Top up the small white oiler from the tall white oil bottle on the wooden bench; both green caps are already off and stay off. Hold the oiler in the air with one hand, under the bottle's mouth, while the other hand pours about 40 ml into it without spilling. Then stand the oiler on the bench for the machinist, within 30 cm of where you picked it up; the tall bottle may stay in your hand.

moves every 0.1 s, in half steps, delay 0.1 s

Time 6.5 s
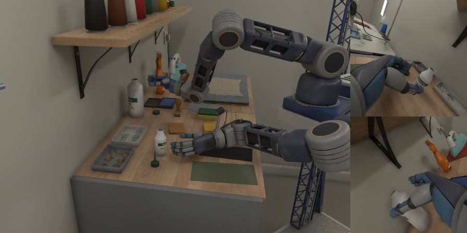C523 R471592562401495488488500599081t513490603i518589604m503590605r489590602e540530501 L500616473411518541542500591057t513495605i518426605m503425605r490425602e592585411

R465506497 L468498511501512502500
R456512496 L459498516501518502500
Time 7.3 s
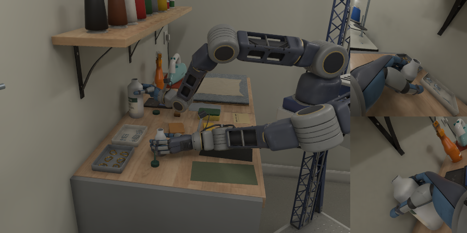C523 R455602560401495488488500599081t513490603i518589604m503590605r489590602e537542504 L484619482423517562563501578057t513495605i518426605m503425605r490425602e585577419

R496524499 L486510515500508500500e492498520
R499516498 L491508510500506500500e491496518
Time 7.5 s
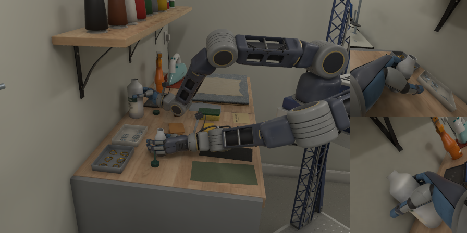C523 R453605560401495488488500599081t513490603i518589604m503590605r489590602e537545504 L481620484426517565566501575057t513495605i518426605m503425605r490425602e583576422

R499506498 L496502506e495496510
R502500499 Le499500503
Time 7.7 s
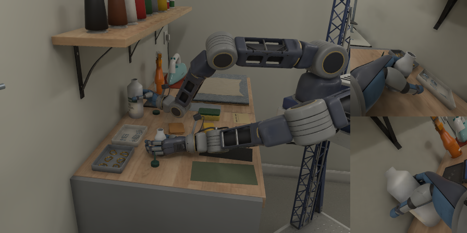C523 R453607560401495488488500599081t513490603i518589604m503590605r489590602e536547505 L480621485427517566568500574057t513495605i518426605m503425605r490425602e582576424

hold
hold
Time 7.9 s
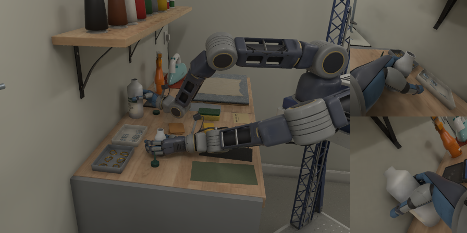C523 R453607560401495488488500599081t513490603i518589604m503590605r489590602e536548505 L480621485427517566568500574057t513495605i518426605m503425605r490425602e582576424

R500496500t500505501i500495501m500494500r500494500 L501498502t500496500i500506500m500506500r500506500
Rt500512501i500488501m500488500r500488500 Lt500490500i500512500m500512500r500512500
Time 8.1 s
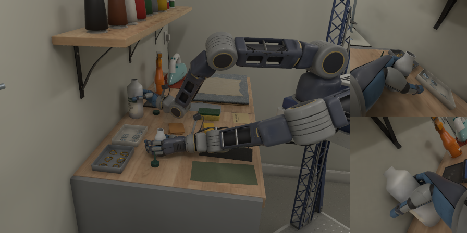C523 R453607560401495488488500599081t513490603i518589604m503590605r489590602e536548505 L480621485427517566567500574057t513495605i518426605m503426605r490425602e582576424

Rt500511501i500487501m500488500r500488500 Li500512500m500512500r500512500
Rt500512500i500488500m500488500r500488500 Lt500490500i500512500m500512500r500512500
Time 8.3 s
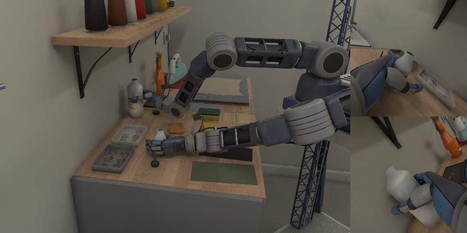C523 R453607560401495488488500599072t513497605i518581606m503582605r490582602e536548505 L480622485427517566567500574044t513490605i518433605m503433605r490432602e582576424

Rt500511500i500489500m500488500r500488500 Lt500490500i500505500m500505500r500505500
Rt500512500i500489500m500488500r500488500 Lt500491500i500505500m500505500r500505500
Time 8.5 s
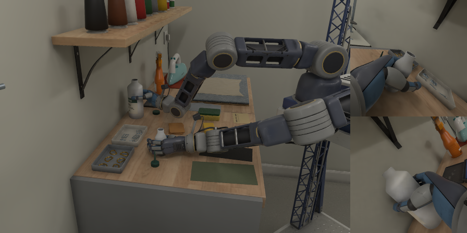C523 R453607560401495488488500599060t513503605i518575605m503575605r490575602e536548505 L480622485427517566567500574032t513485605i518440605m503439605r490439602e582576424

Rt500507500i500498500m500500499r500500499 Lt500496500i500504500m500504500r500504500
Rt501522499i500493500m500499500r500499500 Lt500497499m500502500
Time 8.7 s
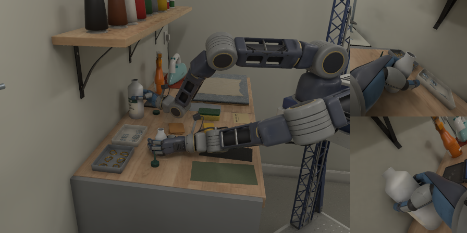C523 R453607560401495488488500599056t513502604i518571606m503571606r489571602e536548505 L480622485427517566567500574025t513479605i518442605m503441605r490441602e582576424

Rt502535495i499486499m500496499r500497500 Lt501488496i500508498m500505498
Rt502536493i499482498m500491499 Lt500499500i500501500m500501500
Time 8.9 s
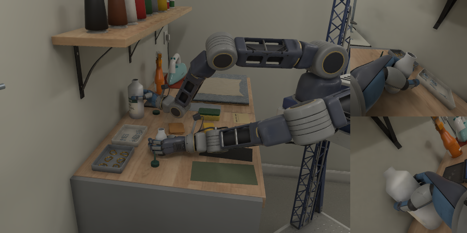C523 R453607560401495488488500599055t513505605i518573605m503573605r489574602e536548505 L480622485427517566567500574021t513478605i518444605m503443605r490443602e582576424

Rt502535492i499479497m500488498 Li500499500
Rr501494500
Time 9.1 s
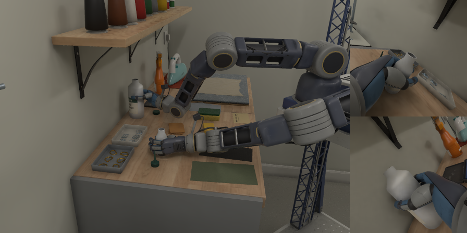C523 R453607560401495488488500599053t513508605i517573605m503573605r489573602e536548505 L480622485427517566567500574015t513473604i518447605m503445605r490444602e582576424

hold
hold
